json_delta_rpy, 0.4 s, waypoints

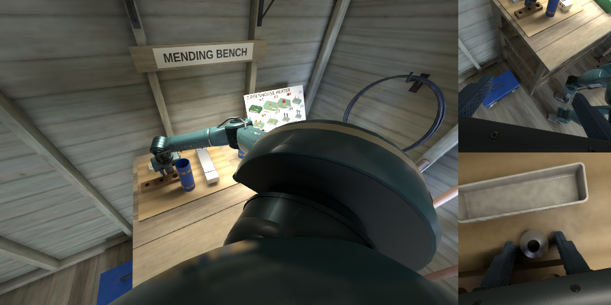R 582 -333 26, 28 -15 -95, -48 -88 0, 55. L 377 246 345, 16 -67 -73, -98 -20 -2, 110. Base. Head -57 41. Camera 75 -71 577, 41 -63 -66, -84 -54 0

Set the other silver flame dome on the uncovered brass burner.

{"right": {"position": {"x": 0.1, "y": 0.1, "z": -0.1}, "grip": 0.26}, "left": {"position": {"x": 0.2, "y": 0.2, "z": 0.0}}}
